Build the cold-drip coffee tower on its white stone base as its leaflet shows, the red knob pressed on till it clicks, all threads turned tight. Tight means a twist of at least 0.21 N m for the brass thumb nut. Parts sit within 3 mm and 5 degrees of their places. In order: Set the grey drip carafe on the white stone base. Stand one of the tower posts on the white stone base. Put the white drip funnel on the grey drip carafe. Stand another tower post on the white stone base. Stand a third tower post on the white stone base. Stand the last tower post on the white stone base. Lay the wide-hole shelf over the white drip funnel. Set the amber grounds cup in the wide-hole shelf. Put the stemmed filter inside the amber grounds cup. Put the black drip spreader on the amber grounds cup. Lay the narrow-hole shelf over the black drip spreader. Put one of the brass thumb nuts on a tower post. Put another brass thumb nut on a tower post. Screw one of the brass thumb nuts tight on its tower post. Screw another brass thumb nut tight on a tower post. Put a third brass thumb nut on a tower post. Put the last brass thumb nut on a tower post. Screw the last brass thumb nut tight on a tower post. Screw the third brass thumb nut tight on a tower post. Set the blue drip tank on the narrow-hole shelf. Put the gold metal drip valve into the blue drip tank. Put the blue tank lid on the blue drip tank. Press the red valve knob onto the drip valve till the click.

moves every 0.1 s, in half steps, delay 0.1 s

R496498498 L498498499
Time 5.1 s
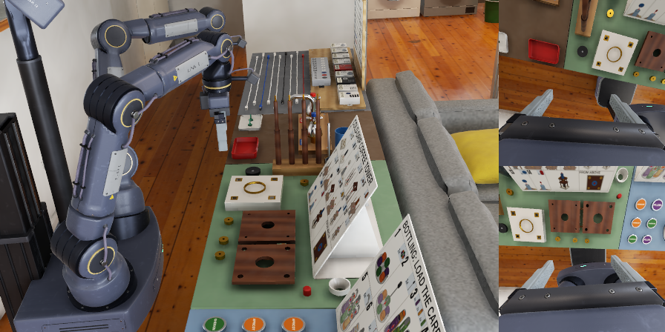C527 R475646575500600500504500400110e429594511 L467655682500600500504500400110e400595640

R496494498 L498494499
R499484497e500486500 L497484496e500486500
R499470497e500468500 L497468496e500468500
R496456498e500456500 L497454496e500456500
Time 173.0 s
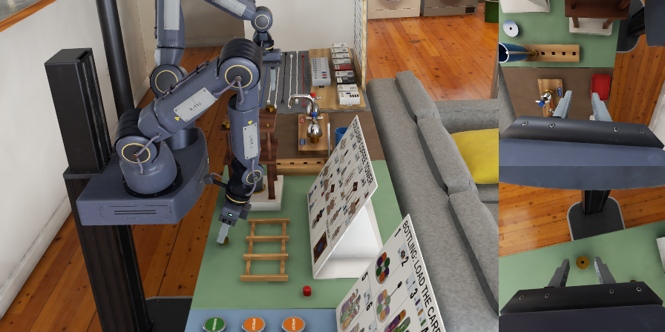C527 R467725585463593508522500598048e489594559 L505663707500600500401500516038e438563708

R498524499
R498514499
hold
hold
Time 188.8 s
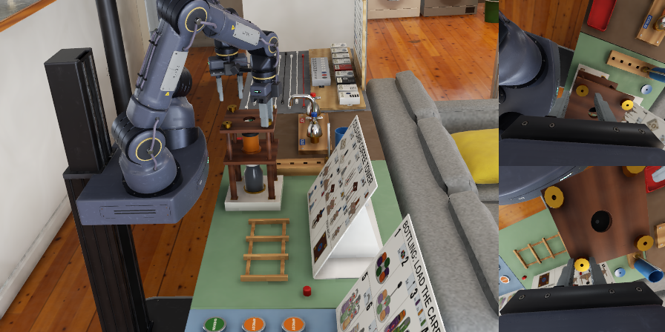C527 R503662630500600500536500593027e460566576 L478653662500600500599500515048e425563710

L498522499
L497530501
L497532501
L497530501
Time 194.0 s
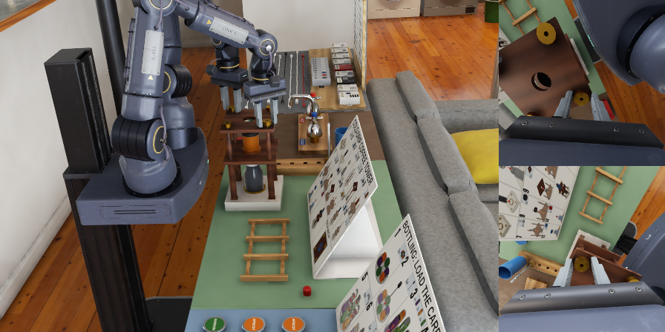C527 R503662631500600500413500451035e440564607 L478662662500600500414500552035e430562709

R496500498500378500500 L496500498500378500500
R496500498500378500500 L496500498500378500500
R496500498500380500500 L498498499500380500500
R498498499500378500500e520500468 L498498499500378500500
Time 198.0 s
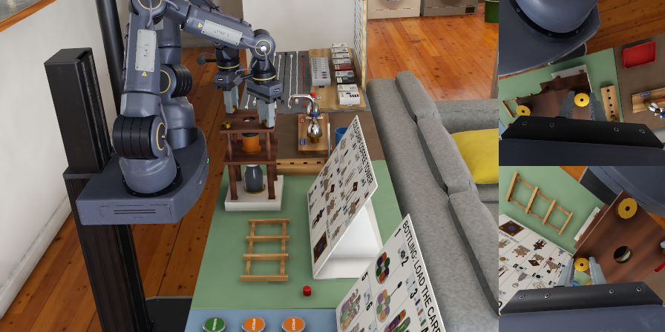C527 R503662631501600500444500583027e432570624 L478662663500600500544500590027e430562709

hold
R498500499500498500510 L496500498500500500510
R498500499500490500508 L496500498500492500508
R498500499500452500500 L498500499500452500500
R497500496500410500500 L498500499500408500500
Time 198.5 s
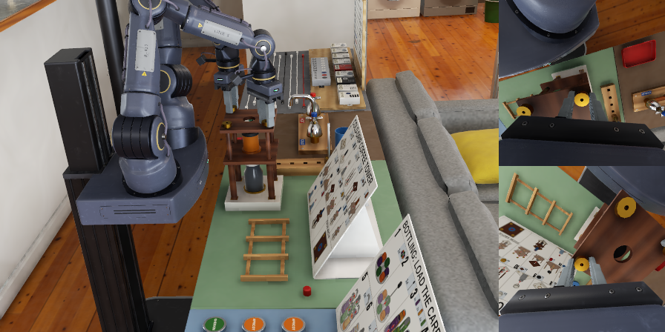C527 R503662631501600500443501582027e432570624 L478662663500600500543500590027e430562709

R497500496500386500500 L499498497501386498500
R499500497500380500500 L497498496503380499500
R500498500500376500500 L496498498502378501500
R498498499500380500500 L498498499500380500500
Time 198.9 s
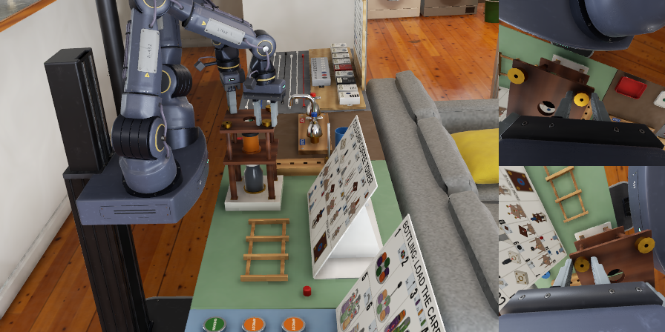C527 R503662630500600500403500524035e436566614 L478662662500600500472500596035e430562709

R498498499500380500500 L498498499500378500500
R496498498500382500500e522492460 L499500497501380498500
R498498499500380500500 L499500497501380498500
R498498499500378500500 L498500499500378500500
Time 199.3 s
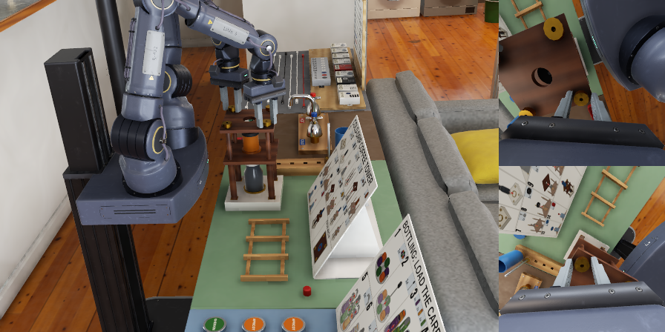C527 R503662630500600500418500443035e441563604 L478662662500600500409500542035e430562709

R498498499500378500500 L496498498500378500500
R498500499500378500500 L496498498500378500500
R498500499500382500500 L498498499500380500500
R498498499500380500500 L498500499500378500500
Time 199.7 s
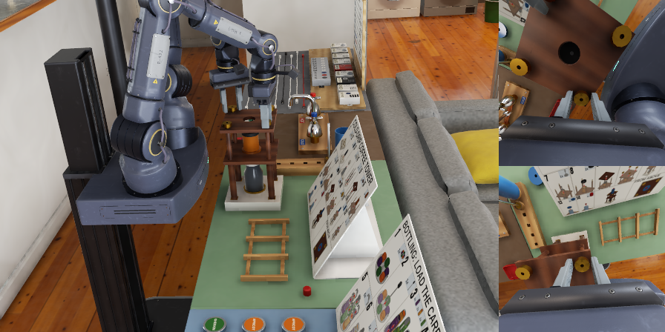C527 R503662631500600500491500400035e446562596 L478662662500600500409500459035e430562709

R496498498500380500500e518502471 L498500499500378500500
R496498498500380500500 L496498498500380500500
R496500498500378500500 L496498498500380500500
R498498499500380500500 L498498499500380500500
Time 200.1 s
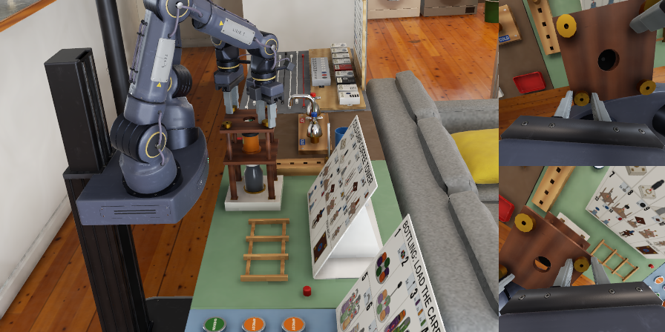C527 R503662630500600500569500428035e450562589 L478662662500600500472500404035e430562709

R498500499500380500500 L498500499500380500500
R498498499501380498500 L498500499500380500500
R496498498501382498500 L498500499502380501500
R496498498498386499487 L498498499502386501487
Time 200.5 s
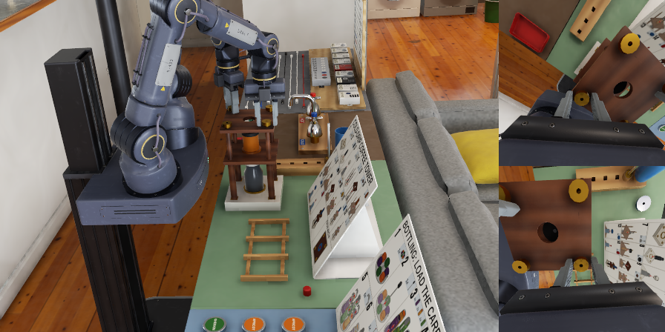C527 R503662631500600500600500504035e455564583 L478662662500600500553500415035e430562709

R498500499498426499500 L498498499500426500500
R500500500500480500500 L496498500499478497500
R498500499500544500500e488496514 L496500500501542498500
R496500498500590500492 L496500498500592500500
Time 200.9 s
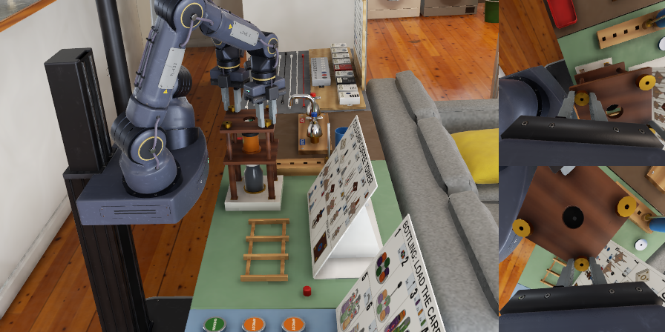C527 R503662630500600500584500554027e458565580 L478662662500600500589500454027e430562709

R496500500500614500500 L498500499499614502493
R497500501500622500500 L498500499500622500500
R498500499500620500504 L498500499500620500500
R498500499502620501500 L498500499500620500500
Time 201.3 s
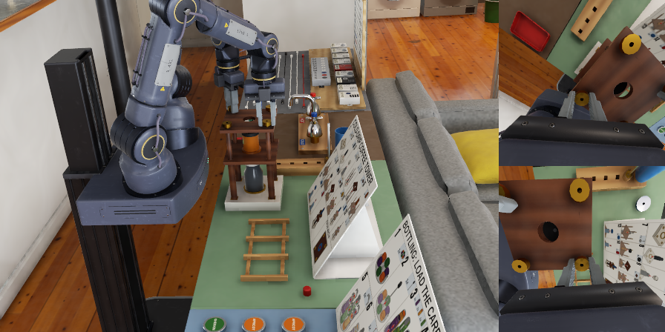C527 R503662630500600500599500484026e454563585 L478662662500600500536500407026e430562709

R498500499500622500500e477494533 L498500499500622500500
R498500499500622500500 L498500499500624500500
R498500499500620500500 L498500499500622500500
R498500499500622500500 L498500499500620500500
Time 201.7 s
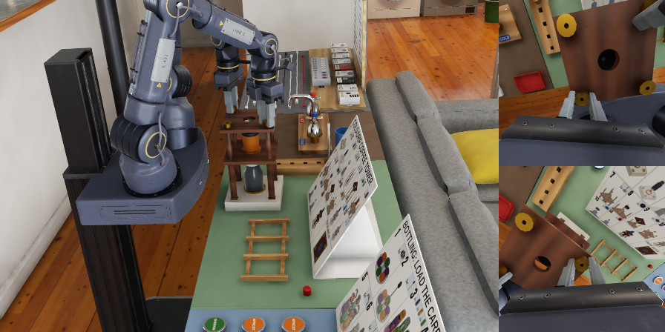C527 R503662631500600500553500415026e449562591 L478662662500600500453500412026e430562709

R498500499500624500500 L498500499500622500500
R496500498500620500500e476500539 L496500498499620502500
R497500496500618500500 L496500498499620502500
R497500496500618500500 L496500500500620500500
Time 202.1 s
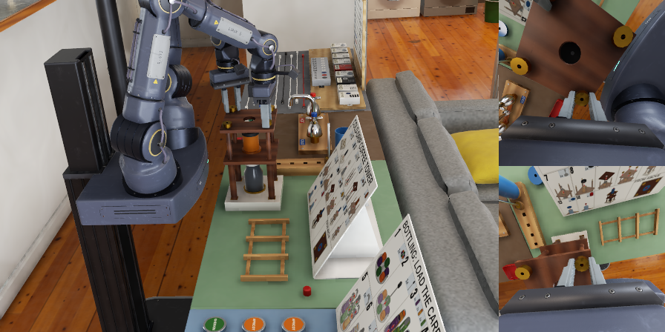C527 R503662631500600500470500405026e445562598 L478662662500600500402500478026e430562709

R499500497500618500500 L497500501500620500500
R499500497500622500500e475510550 L498500499500622500500
R497500496500620500500 L498500499502620501500
R496500498500622500500 L496500498502622501500
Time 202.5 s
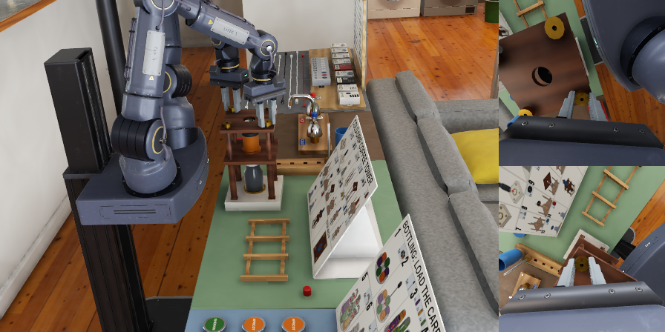C527 R503662631500600500409500459026e440563606 L478662663500600500419501559026e430562709

R496500498500620500500 L496500498502620501500
R496500498499620502500 L496500498500622500500
R497500496499620502500 L498500499500622500500
R496500498499612502510 L498500499500612500510
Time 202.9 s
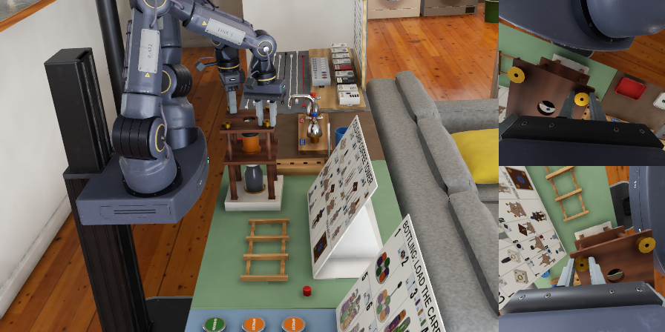C527 R503662631500600501410500543026e435567616 L478663662500600500492500600026e430562709

R496500498500572500500 L496500498502572501500
R496500498500522500500 L496500498502522501500
R497500496500456500500 L496500498500458500500
R499500497498408499500e514484467 L498500499500408500500
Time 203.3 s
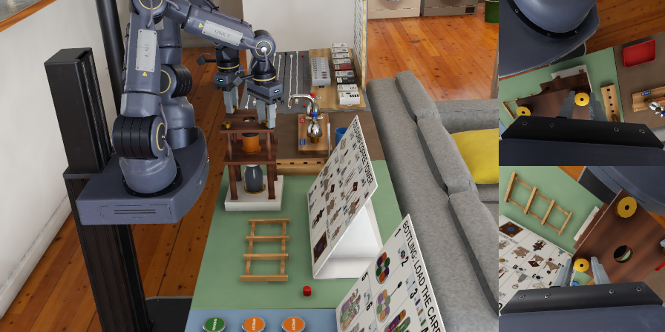C527 R503663631500600501443500582036e433570623 L478663662500600500543500590026e431562709

R498498499498384499500 L498498499500384500500
R498498499500380500500 L498498499500380500500
R498498499500380500500 L499498497500380500500
R499498497500380500500 L499500497502380501500
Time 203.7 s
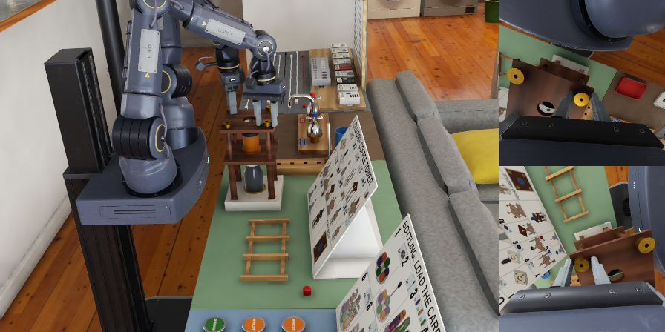C527 R503663631500600500403500523036e436566614 L478663663500600500472500596036e430562709

R498498499500380500500 L498498499502380501500
R498498499500382500500 L498498499501380498500
R496498498500382500500 L496498498501380498500
R496498498500382500500 L496500498500380500500
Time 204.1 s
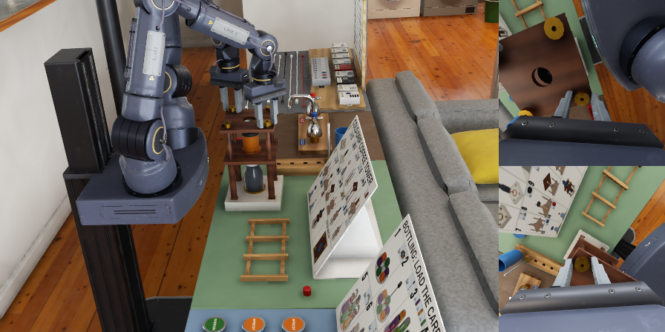C527 R503663631500600500419500441036e441563604 L478663663500600500409500541036e430562709

R498500499500378500500e522496464 L498500499500378500500
R498500499500378500500 L498500499500378500500
R498498499500380500500 L498498499500380500500
R496498498500380500500 L496498498500378500500
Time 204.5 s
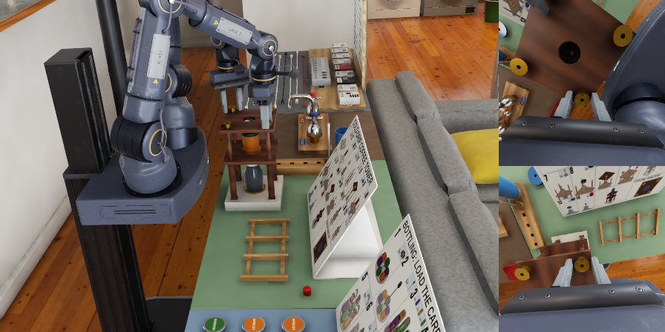C527 R503663631500600500491500400036e446562596 L478663663500600500409500459036e430562709

R496498498500380500500 L496498498500380500500
R496500498500378500500 L496500498500378500500
R498500499500380500500e519504474 L498500499500378500500
R498498499500380500500 L498500499502378501500
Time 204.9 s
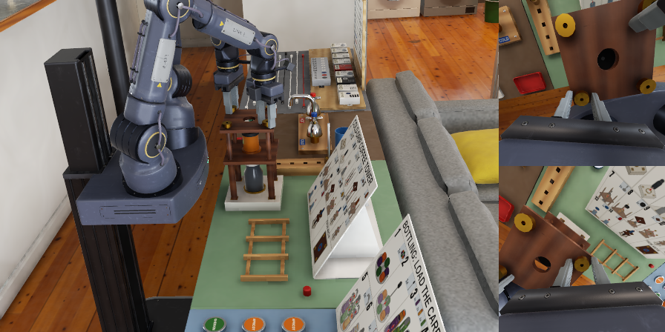C527 R503663630500600500569500427036e451563588 L478663662500600500471500404036e430562709

R498498499500380500500 L498498499500380500500
R498498499500378500500 L498498499500378500500
R498500499500380500500 L498498499500380500500
R498500499501388498500 L498500499500388500500
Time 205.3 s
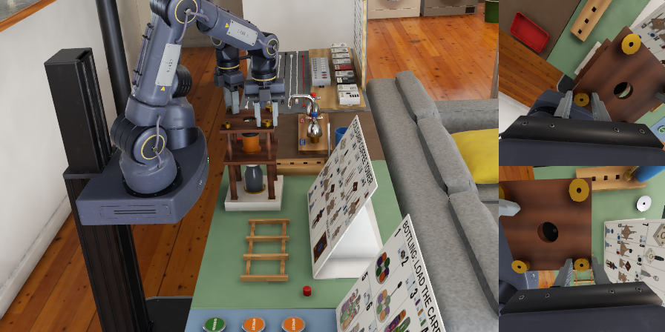C527 R503663630500600500600500505036e455564583 L478663662500600500554500416036e430562709

R498500499501428498500 L498500499501428498500
R496498498
hold
R497498501500500500500 L496498498500500500500
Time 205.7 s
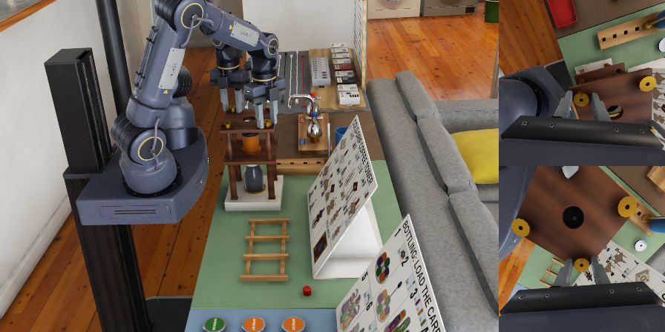C527 R503663630500600500583500556036e458565579 L478663662500600500590500456036e430562709

hold
hold
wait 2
R496498498500500500486 L498498499500500500486
R496498498500510500500 L498498499500510500500
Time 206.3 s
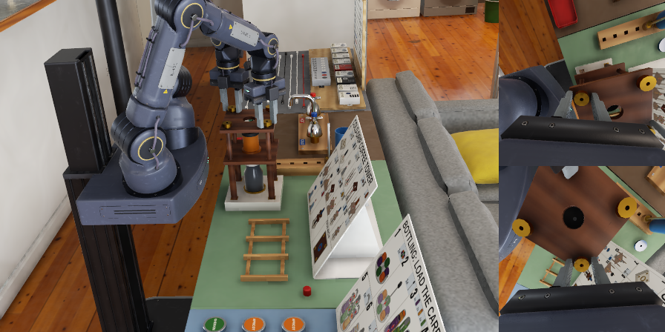C527 R503663631500600500583500556036e458565579 L478663662500600500590500456036e431562709

R498498499500548500500 L497498501500548500500
R498500499500590500500e481492526 L497498501500590500500
R498500499500616500500 L498500499500616500500
R496500498500620500500 L496500498500620500500
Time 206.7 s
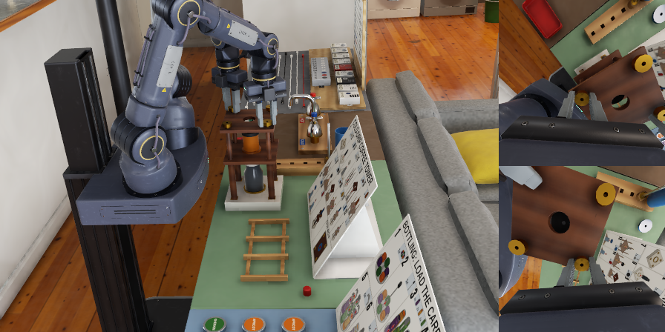C527 R503662630500600500599500517027e456564582 L478663662500600500564500423027e430562709

R498500499500622500500 L496500498500622500493
R498500499500620500492 L498500499500620500500
R498500499500620500500 L498500499499620502500
R498500499500620500500 L498500499499620502500
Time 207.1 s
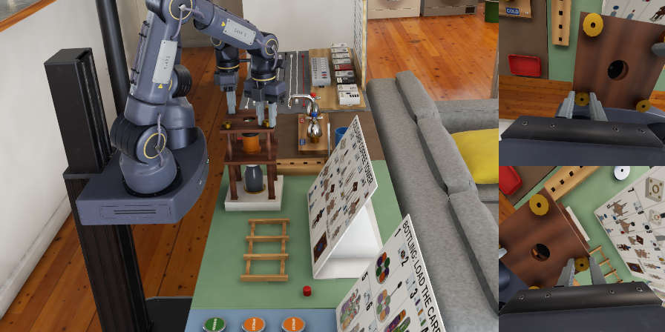C527 R503663630500600500577500436027e452563587 L478663662500600500483500402027e430562709

R498500499500620500500e478498536 L498500499500620500500
R498500499500620500500 L498500499500622500500
R498500499500620500500 L496500498500620500504
R498500499500622500500 L496500498500622500500
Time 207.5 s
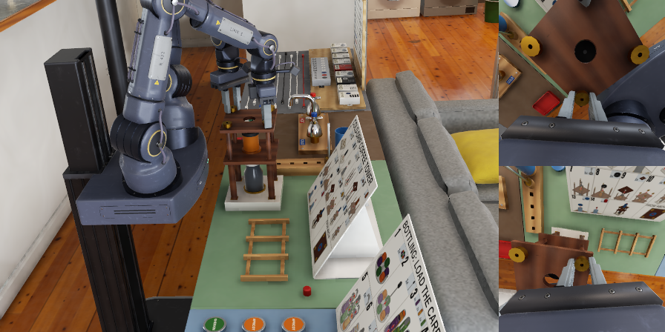C527 R503663631500600500503500400027e447562594 L478663662500600500415500448026e431562709

R496500498500622500500 L498500499500622500500
R496500498500620500500e475506546 L498500499500622500500
R497500496500622500500 L498500499500622500500
R497500496500618500500 L497500501500618500500
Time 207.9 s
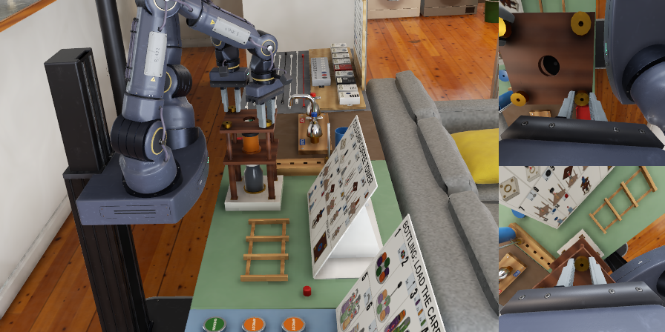C527 R503663631500600500426500433027e443563602 L478663662500600500405500531027e431562709

R497500496500620500500 L497500501500620500500
R496500498500620500500 L496500498500620500500
R496500498500622500500 L496500498502622501500
R496500498499620502500e477524558 L496500498500622500500
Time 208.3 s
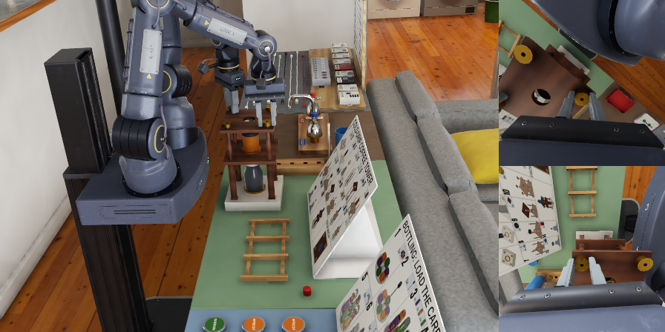C527 R503663631500600500401500512027e438565611 L478663662500600500460500592027e430562709

R496500498499620502500 L498500499500622500500
R496500498500612500510 L498500499500614500510
R496500498500572500508 L498500499500572500509
R496500498500522500500 L498500499500522500500
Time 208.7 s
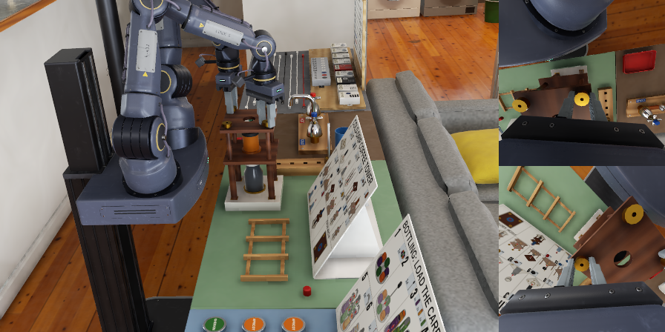C527 R503663631500600500440500580027e433569622 L478663662500600500540500592026e430562709

R496500498500456500500 L498500499500456500500
R496500498500408500500 L497498496500410500500
R499500497500384500500 L497498496500384500500
R499498497500378500500 L499498497500378500500
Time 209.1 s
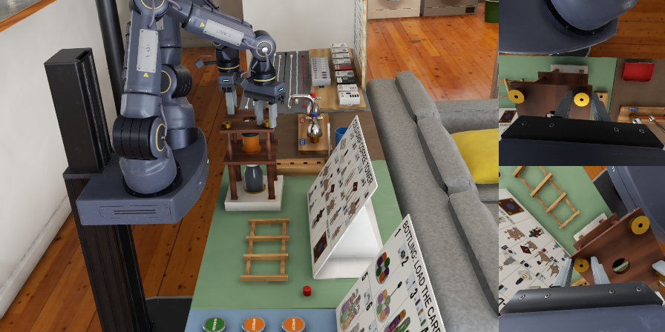C527 R503663631500600500415500553035e434568619 L478663662500600500504500600035e431562709

R500498500500378500500 L498498499501378498500
R498498499500380500500 L498498499503380499500
R498498499501380498500e521488457 L496500498502378501500
R498498499501382498500 L498500499500380500500
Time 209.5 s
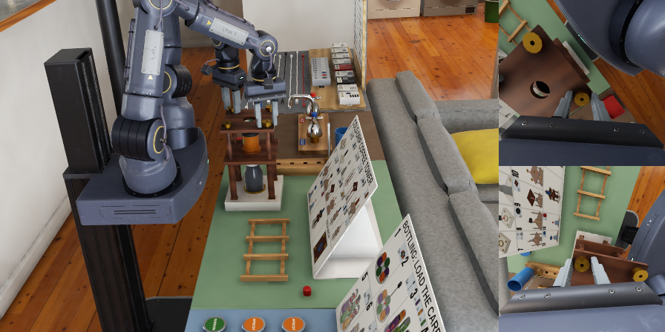C527 R503663631500600500404500471035e439564608 L478663663500600500427500569035e430562709

R496500498500378500500 L498500499500378500500
R497500496500380500500 L498498499500380500500
R499498497500380500500 L496498498500380500500
R498498499500378500500 L496498498501378498500
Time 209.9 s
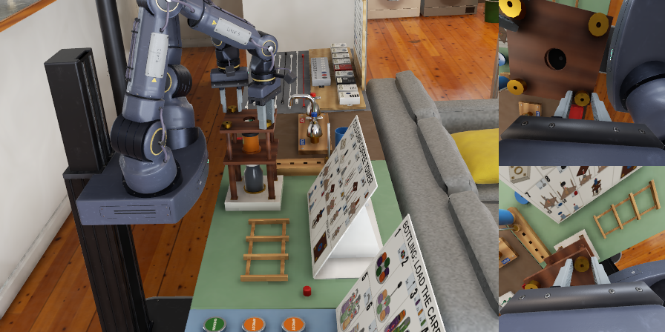C527 R503663630500600500460500409035e444562600 L478663662500600500401500489035e431562709

R497498501500380500500 L498500499501378498500
R498498499500378500500 L498500499500378500500
R498498499500382500500e517502473 L498500499500382500500
R498500499500378500500 L496498498500378500500
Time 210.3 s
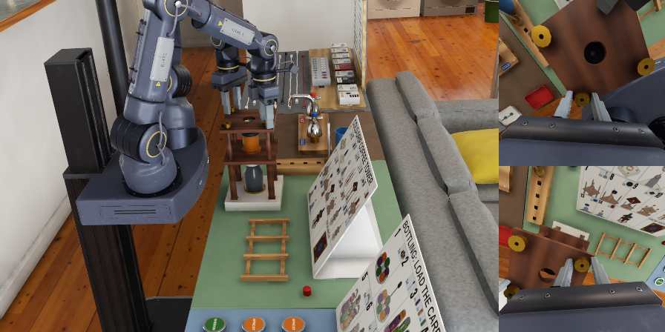C527 R503663630500600500543500410035e449562592 L478663662500600500443500418035e430562709

R496500498500380500500 L496498498500380500500
R496498498501378498500 L498498499500378500500
R496498498501378498500 L498500499500376500500
R498498499500380500500 L498500499500378500500
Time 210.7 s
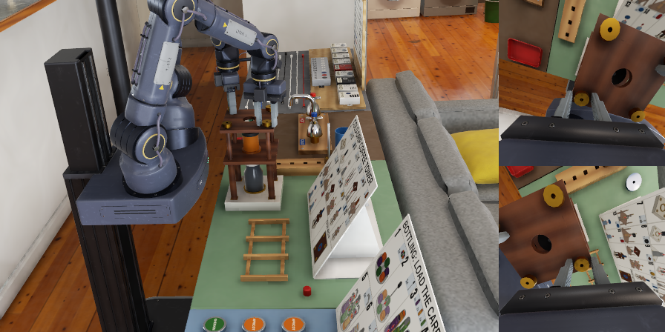C527 R503663630500600500596500473035e453563586 L478663662500600500524500403035e430562709

R498500499498380499500 L496498498500378500500
R498500499500386500487 L498498499500386500486
R496500498500428500500 L498498499500428500500
R498498499500478500500 L498500499500478500500
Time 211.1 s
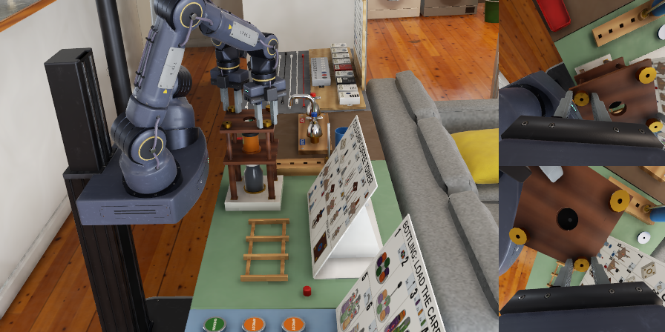C527 R503663630500600500586500551035e457565580 L478663662500600500587500451035e430562709

R497498501500542500500e487494516 L496500498500544500500
R497498501500590500500 L496500500500590500500
R497498501500616500500 L497498501500614500500
R498498499500622500492 L498498499500622500500
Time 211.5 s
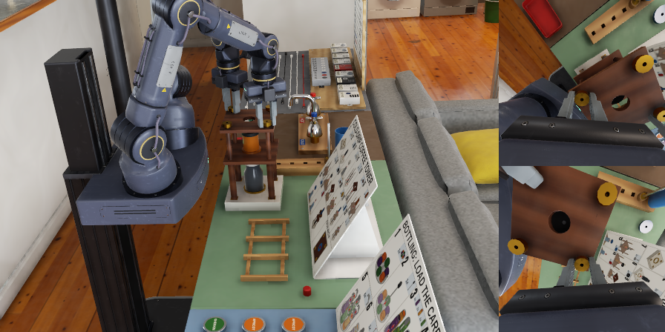C527 R503663630500600500599500517027e456564582 L478663662500600500564500423027e431562709

R498498499500622500500 L498498499500622500492
R498498499500622500500 L498498499500622500500
R498498499500622500500 L498498499500622500500
R498498499500620500500e476496535 L496498498500620500500
